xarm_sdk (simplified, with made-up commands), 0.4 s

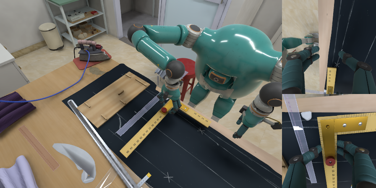R 467 -103 58, 0 0 -100, 1 100 0, 35, tips 0 -25 144, 12 26 146, -12 26 146. L 395 196 100, -8 0 -100, 100 1 -8, 50, tips 0 34 146, 12 -33 147, -12 -33 146. Base. Camera 895 105 672, -49 -44 -75, -67 75 0
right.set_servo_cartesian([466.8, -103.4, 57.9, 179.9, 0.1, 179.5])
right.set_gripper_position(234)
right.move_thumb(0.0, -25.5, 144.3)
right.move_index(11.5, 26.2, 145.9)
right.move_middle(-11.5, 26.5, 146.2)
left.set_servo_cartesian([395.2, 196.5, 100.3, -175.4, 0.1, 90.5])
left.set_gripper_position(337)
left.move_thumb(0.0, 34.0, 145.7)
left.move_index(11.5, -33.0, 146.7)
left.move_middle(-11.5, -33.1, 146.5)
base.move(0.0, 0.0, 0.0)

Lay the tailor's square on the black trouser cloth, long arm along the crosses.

right.set_servo_cartesian([453.6, -31.6, 56.5, 179.4, 0.3, 179.5])
right.set_gripper_position(133)
right.move_thumb(0.0, -10.2, 139.4)
right.move_index(11.5, 14.2, 142.5)
right.move_middle(-11.5, 13.5, 142.6)
left.set_servo_cartesian([395.4, 195.7, 101.2, -175.5, 0.1, 90.5])
left.set_gripper_position(341)
left.move_thumb(0.0, 34.3, 145.8)
left.move_index(11.5, -33.4, 146.8)
left.move_middle(-11.5, -33.3, 147.0)
